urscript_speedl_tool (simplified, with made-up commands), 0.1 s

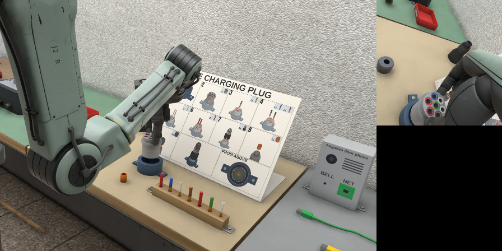R -54 389 911, -1 100 0, -34 0 94, 27, tips 20 23 148, 19 86 150, 8 54 76, -14 51 68. Camera 504, 4 36 93, 99 -12 0

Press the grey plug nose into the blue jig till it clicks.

speedl(in_tool([0.000, 0.000, 0.000, 0.00, 0.00, 0.00]), a=5)
rq_move(228)
set_thumb([0.000, 0.000, 0.000])
set_index([0.000, 0.000, 0.000])
set_middle([0.000, 0.000, 0.000])
set_ring([0.000, 0.000, 0.000])
